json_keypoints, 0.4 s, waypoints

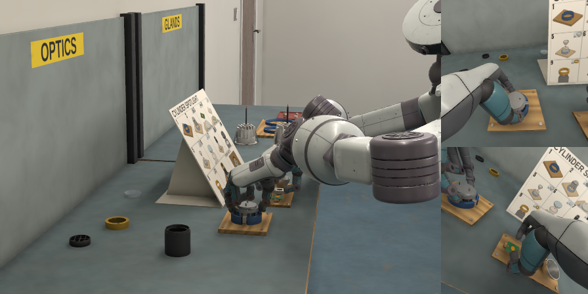R 597 44 29, 0 0 -100, 98 18 0, 21, tips 24 30 133, 25 87 135, 9 55 93. L 623 256 52, 17 -39 -90, -92 -40 0, 36, tips 21 -19 154, 21 -95 155, 9 -55 79. Base. Camera 149 1928 600, 30 -93 -22, -95 -31 1
{"right": {"points": [596.8, 43.0, 148.7, 576.3, 39.9, 28.7, 616.7, 47.2, 28.7], "thumb": [23.9, 29.6, 133.2], "index": [25.1, 87.4, 135.2], "middle": [8.9, 54.7, 93.0]}, "left": {"points": [602.5, 303.3, 161.0, 597.5, 245.2, 52.4, 648.7, 267.7, 52.4], "thumb": [21.1, -18.8, 153.6], "index": [21.4, -94.9, 154.9], "middle": [8.6, -55.3, 78.8]}, "base": [0.0, 0.0, 0.000]}

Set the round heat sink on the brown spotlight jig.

{"right": {"points": [596.8, 42.8, 133.4, 580.5, 40.6, 13.4, 612.6, 46.4, 13.4], "thumb": [23.9, 34.6, 133.2], "index": [26.4, 79.5, 135.3], "middle": [8.9, 54.7, 92.9]}, "left": {"points": [603.0, 303.4, 167.7, 594.4, 243.8, 59.2, 652.0, 269.0, 59.0], "thumb": [21.8, -12.3, 153.1], "index": [21.5, -102.3, 154.4], "middle": [8.6, -54.8, 82.8]}, "base": [0.2, -0.2, 0.000]}
